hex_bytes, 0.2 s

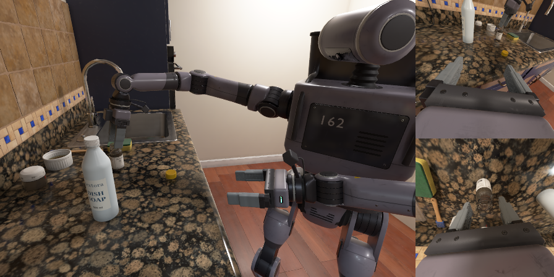R -322 316 695, -19 97 -16, 61 -2 -79, 61. L 83 322 452, -93 21 29, 30 1 95, 94. Camera 425, 1 39 92, 100 -3 0

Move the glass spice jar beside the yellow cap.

7FF80486B8008008005AE800800800800800800014
